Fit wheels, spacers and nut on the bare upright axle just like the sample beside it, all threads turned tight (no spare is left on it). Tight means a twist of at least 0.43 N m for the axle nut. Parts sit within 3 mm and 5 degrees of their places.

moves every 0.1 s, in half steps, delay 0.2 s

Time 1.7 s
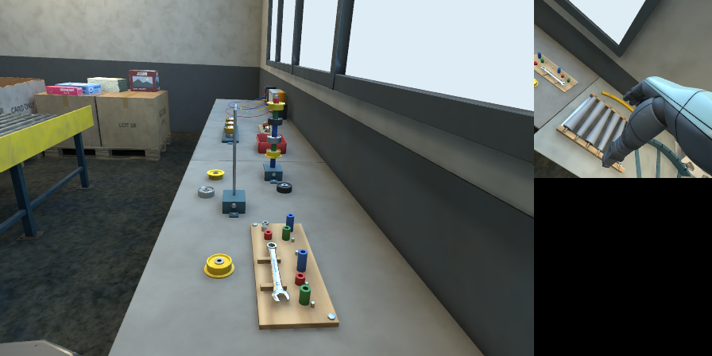C520 R461495279500600500599500516115t519487648i527625649m505626650r484626645e388481329

hold
Rm500498500
Ri497500500m500477498r500488501
Ri495500500m501448482r500451492
Ri494500499m502437455r502431465
Ri495500499m502456451r503443438
Rm502483467r504475447
Rm501496487
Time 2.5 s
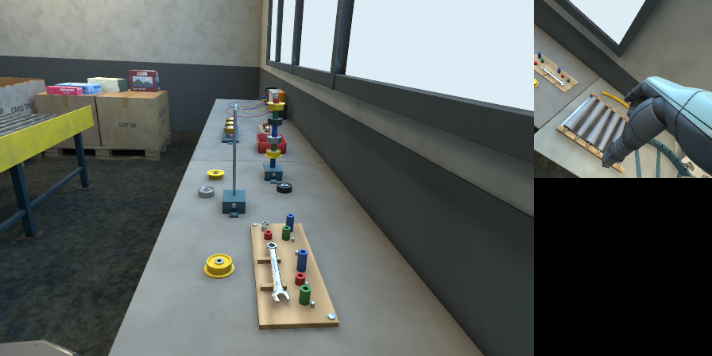C520 R461495279500600500599500516090t519487648i522623649m506570628r483573633e388481329

Rm500499493r500500492
Ri500501500m500500494
R504506512502502501500t500503501i500498500m500500496
R511516532504506501500t500507501i500494500
R522526555504508500500t500510501i500492500
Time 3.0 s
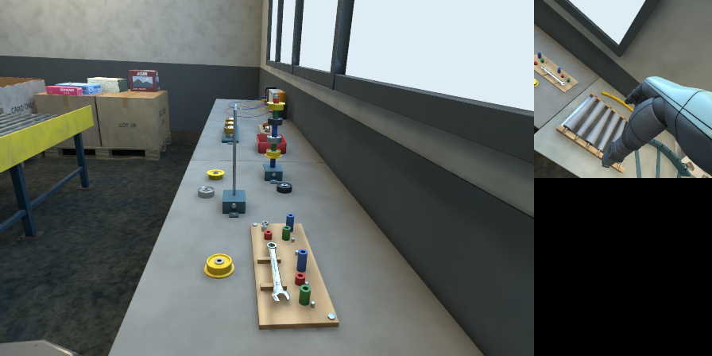C520 R461495279500600500599500516080t520487647i520620650m508553591r487548580e388481329

R529534575506512500500t500510500i500491499
R532542585508514501500t500510500i500491500
R533544587510514502500t500510500i500490500
R531544587510514502500t500511500i500490500
R531544587509514499500t500511500i500489500
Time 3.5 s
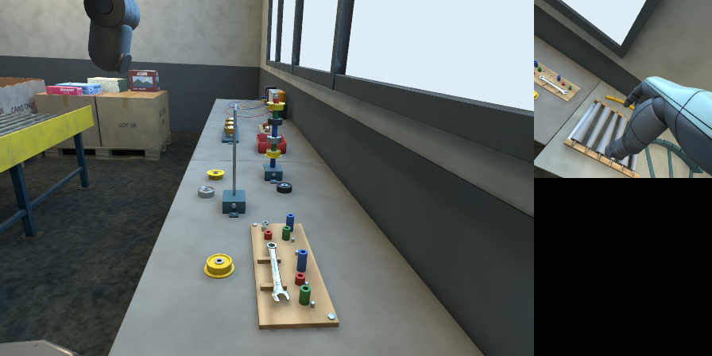C520 R467503295500600505600500507060t520501649i520607650m508553590r487548580e389492340

R531542587509514499500t500511500i500495500
R533542589511514500500t500503500i500499500
R533544589509514499500t500509499i501488499m500500498r500501499
R533544587509514499500t500499500i500498500m500499500r500501500
R531544587510514497500t500502500m500500501
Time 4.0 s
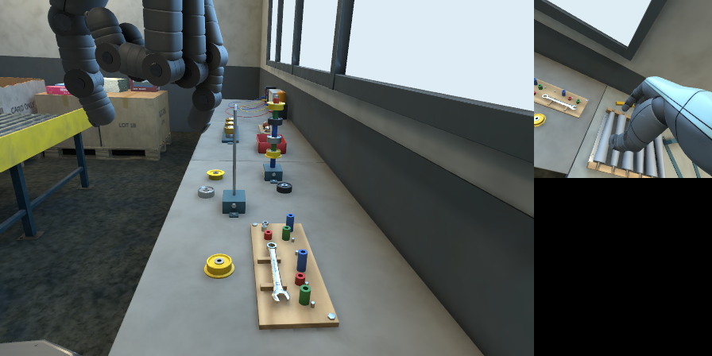C520 R476515320501599514600500492039t520516649i520595650m508553590r487548580e389504356

R531544587510514497500i499504500m500500501r500500501
R531542587510514497500
R531542589510516497500
R531544589510516497500
R531544587508514497500
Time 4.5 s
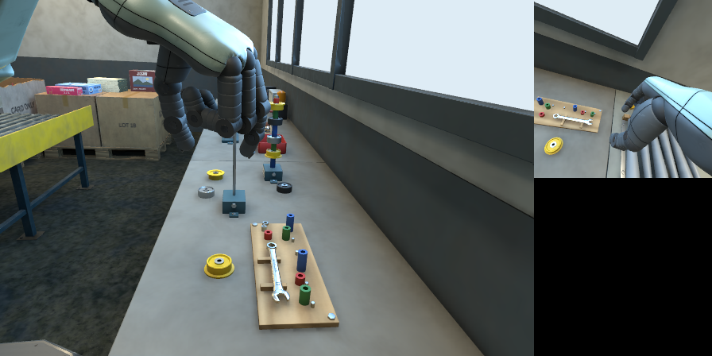C520 R485528345505597523598500479034t520519649i519592650m508552590r487549580e386513372

R531544587508514497500
R531544589508514497500
R531544589508514497500
R529544586508514495500
R531542587508514495500
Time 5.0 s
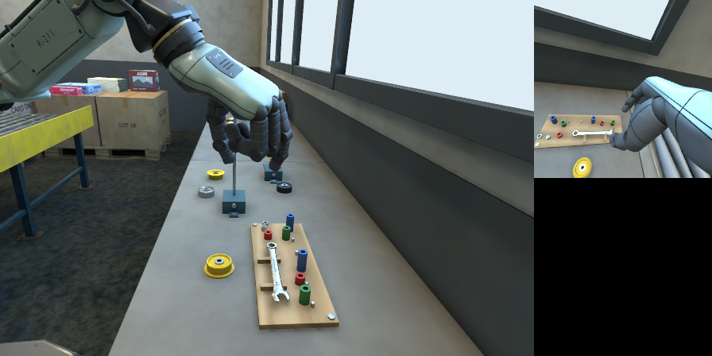C520 R495540370511595529594500465034t520519649i519592650m508552590r487549580e383519385

R531542589508514495500
R531544589508514495500
R531544589508516495500
R529542586508516495500
R529542582508514495500
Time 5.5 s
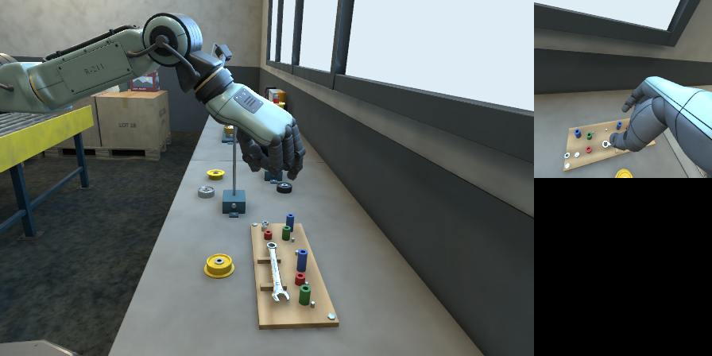C520 R504552395519592535588500452034t520519649i519592650m508552590r487549580e381521395

R525534569506512496500
R517524551503508497500
R510512530501504496500
hold
R500500500
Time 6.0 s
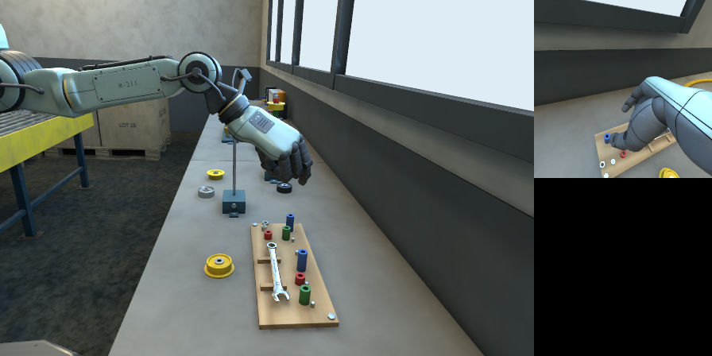C520 R511562416526589538582500442034t520519649i519592650m508552590r487549580e383520403

hold
hold
R500506500
R500518500e500518500
R500532500e500536500
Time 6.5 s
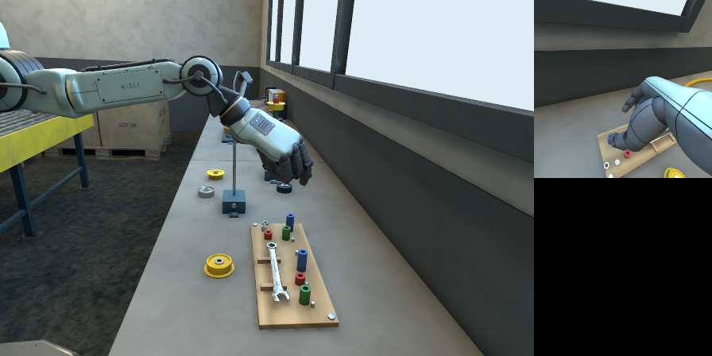C520 R512563417528588538581500442034t520519649i519592650m508552590r487549580e383520404

R500544500e500544500
R500552500e500542500
R500548500e500540500
R500538500e500540500
R500538500e500540500
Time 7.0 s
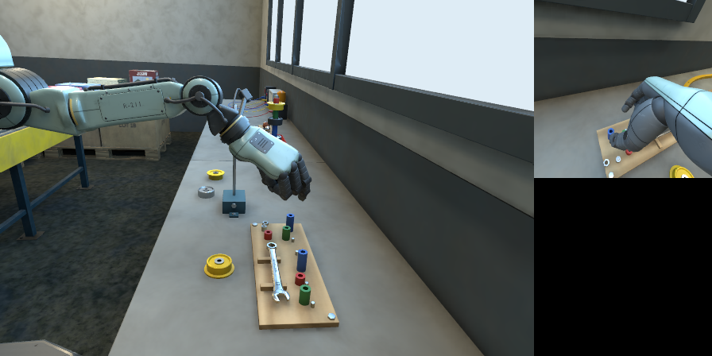C520 R512573417527588538581500442034t520519649i519592650m508552590r487549580e383528404

R500536500e500540500
R500522500e500536500
hold
hold
hold
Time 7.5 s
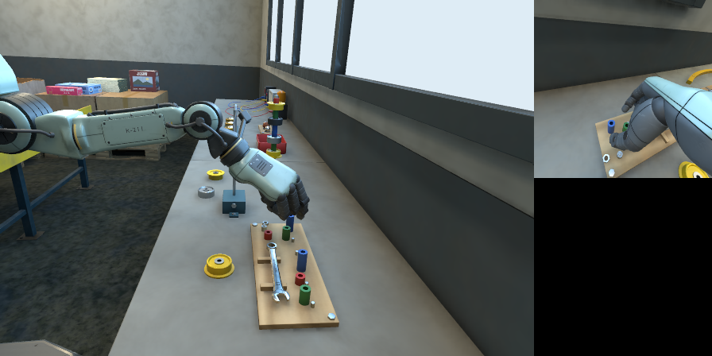C520 R512583417528588538581500442034t520519649i519592650m508552590r487549580e383539404

hold
hold
R503512503t500503500i500498500
R505524508t500506500i500496500
R510530514i500495500
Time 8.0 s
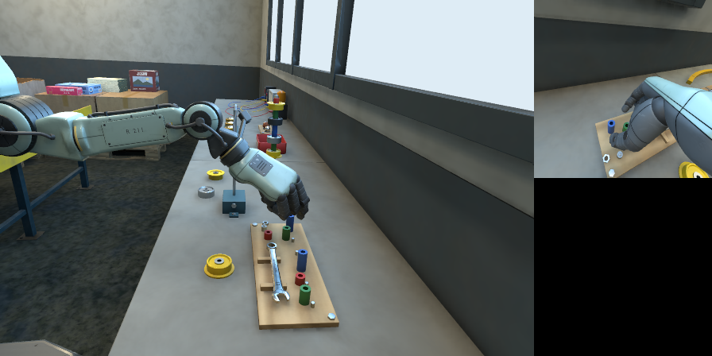C520 R512583417528588538581500442034t520519649i519592650m508552590r487549580e383539404

R511534515t500504500i500496500
R510530512t500504500i500496500
R507524509i500496500
R504514506t499504500i500496500
R500508504t499504500i500496500
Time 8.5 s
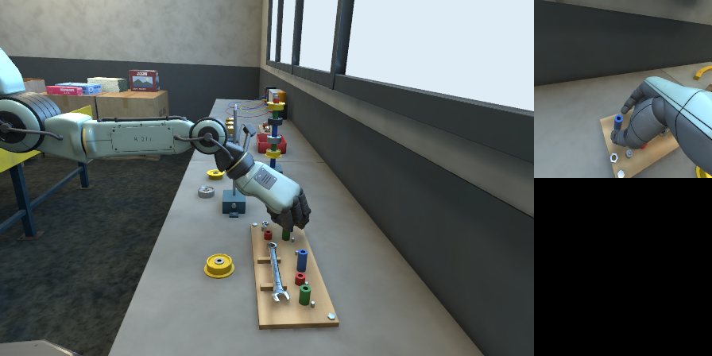C520 R514591420527588538581500442024t520526649i520586650m508552590r487549580e386538405

Rt500504500i500496500
Rt500504500i500496500
Rt500504500i500496500
R500500500502500501500t500504500i501495500
Rt500504500i501495500
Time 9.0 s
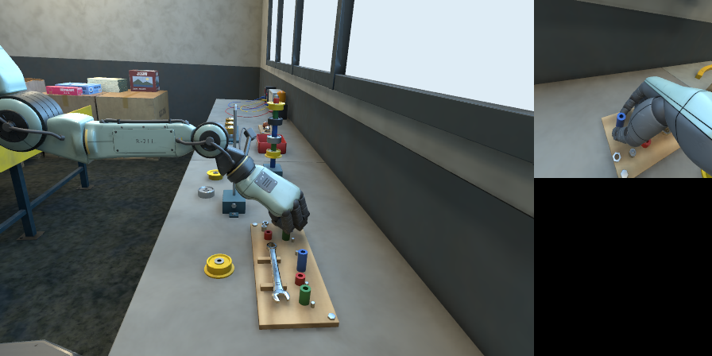C520 R515593421528588538581500442015t519532649i520581650m508552590r487549580e387538405

Rt500504500i500495500
Rt500504500i500496500
Rt500504500i500495500
Rt500505500i501495500
Rt500502499i500498499
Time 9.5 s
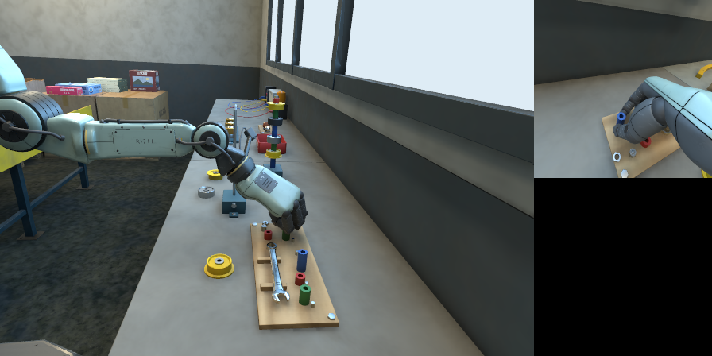C520 R515593421527588538581500442006t520538649i521574650m508552590r487549580e387538405

Rt500506498i501495498m500500498r500500498
Rt500510497i501491497m500500496r500500496
Rt501511497i502490497
Rt501511497i502490497m500500496r500500496
R500496500m500500496r500500497
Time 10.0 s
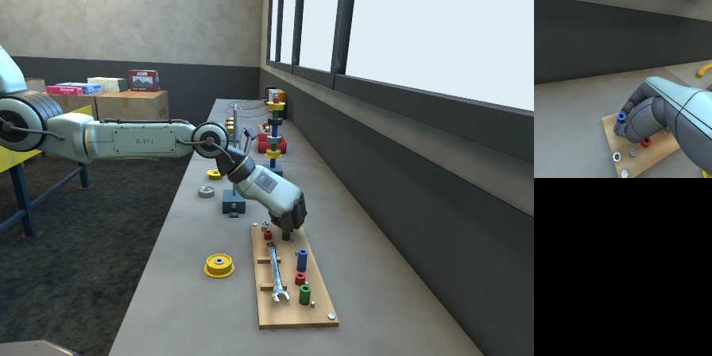C520 R515593421527588538581500442003t520540648i521572650m508552587r487549577e387538405

R500478500i501490497m500500496r500500497
R495454502m500500496r500500497
R483432511
R471418519m500500496r500501497
R465412525
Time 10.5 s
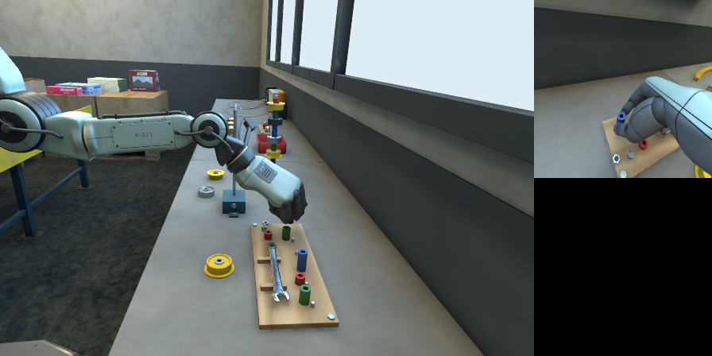C520 R514586422528588538581500441003t520540648i521572650m508553581r487549572e386538405

R460410527500502500500m500501497r500501497
R456414531
R456414531499502502500r499501498
R454416532499504502500
R452416531499506502500
